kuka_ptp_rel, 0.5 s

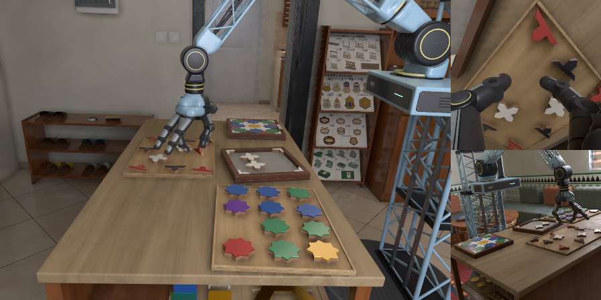R joints -1 53 7 90 -9 38 -31, 787 80 81, -1 0 -100, 73 69 -1, 43, tips 0 -35 176, 30 124 157, 0 32 178, -30 125 157. Torso joints 586. Base. Camera 680 1173 466, 0 -94 -34, -100 -2 4

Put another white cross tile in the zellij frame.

PTP_REL {A1 -0.08, A2 10.88, A3 -1.14, A4 -22.92, A5 2.29, A6 12.03, A7 3.07}
